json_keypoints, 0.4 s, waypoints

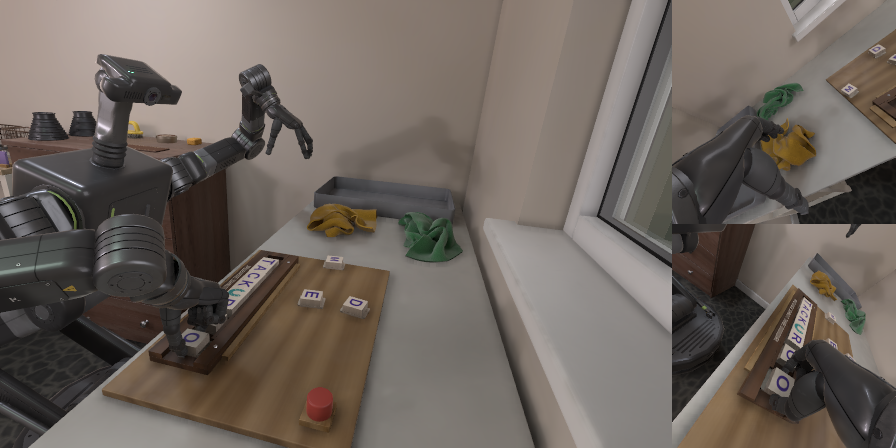R 468 -278 37, 0 0 -100, 7 100 0, 18, tips 16 23 124, 16 68 125, 6 45 63, -10 43 56, -22 42 51. L 426 316 243, 0 0 -100, -100 0 0, 96, tips 15 12 123, 21 -106 124, 4 -106 125, -13 -107 122, -28 -104 102. Base. Camera 757 -692 412, -16 93 -34, 98 19 6
{"right": {"points": [468.6, -278.8, 157.5, 466.9, -297.6, 37.4, 469.6, -259.4, 37.5], "thumb": [15.7, 23.1, 124.3], "index": [16.1, 68.2, 125.2], "middle": [6.5, 44.7, 63.0], "ring": [-10.4, 43.3, 56.1], "little": [-21.9, 41.9, 50.7]}, "left": {"points": [426.8, 316.0, 362.9, 368.4, 316.0, 243.0, 484.4, 316.2, 242.7], "thumb": [15.1, 12.0, 123.1], "index": [21.1, -105.7, 124.2], "middle": [4.0, -106.2, 125.3], "ring": [-12.5, -106.9, 121.5], "little": [-28.1, -104.4, 102.2]}, "base": [0.0, 0.0, 0.000]}

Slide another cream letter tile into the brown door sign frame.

{"right": {"points": [471.1, -239.4, 155.5, 470.3, -250.5, 35.5, 471.4, -228.1, 35.5], "thumb": [17.4, 43.2, 118.7], "index": [18.1, 48.1, 119.2], "middle": [6.5, 44.8, 63.1], "ring": [-9.7, 42.8, 55.9], "little": [-21.1, 40.6, 51.8]}, "left": {"points": [426.8, 317.0, 362.6, 368.6, 317.0, 242.8, 484.6, 317.1, 242.5]}, "base": [-0.2, 0.0, 0.000]}
